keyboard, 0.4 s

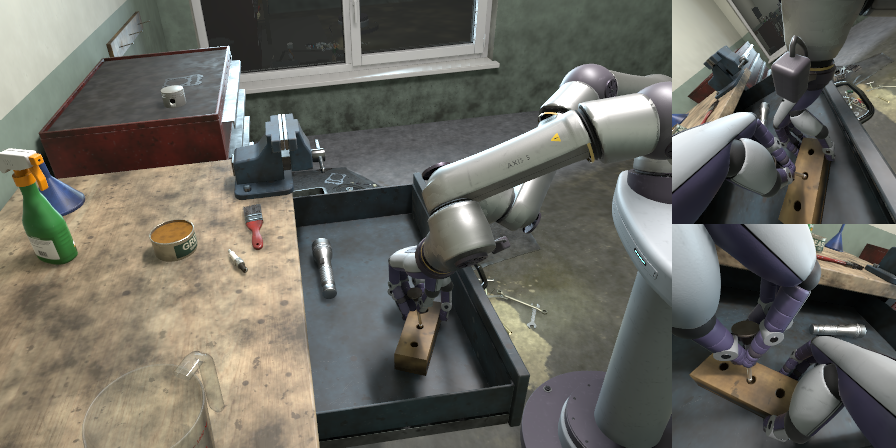R 118 706 754, 4 94 -34, -93 15 32, 53, tips 17 14 137, 25 83 138, 6 84 138, -15 83 134. L 103 636 700, 0 100 0, 44 0 -90, 0, tips 16 -45 136, 22 -52 137, 6 -57 138, -12 -52 134. Camera 738, -4 55 83, 100 7 0

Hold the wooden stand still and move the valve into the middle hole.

R> x15 L> f10
